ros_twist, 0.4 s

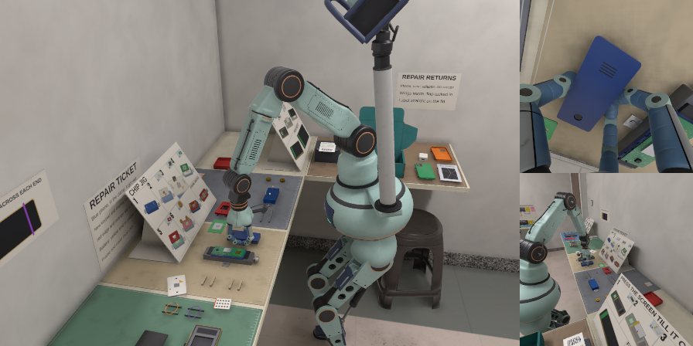R 400 182 11, -2 -7 -100, 26 96 -7, 34, tips 0 -47 146, 7 12 141, -7 12 141. Base. Camera 349 1400 897, -1 -89 -45, -100 3 -3

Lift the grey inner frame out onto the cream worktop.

twist: {linear: {x: 0.000, y: 0.000, z: 0.000}, angular: {x: 0.00, y: 0.00, z: 0.00}}
gripper: {position: 0.055}
thumb: {thumb_x: 0.000, thumb_y: -0.129, thumb_z: 0.021}
index: {index_x: 0.049, index_y: 0.055, index_z: 0.025}
middle: {middle_x: -0.047, middle_y: 0.055, middle_z: 0.023}
cmd_vel: {linear: {x: 0.000, y: 0.000}, angular: {z: 0.000}}
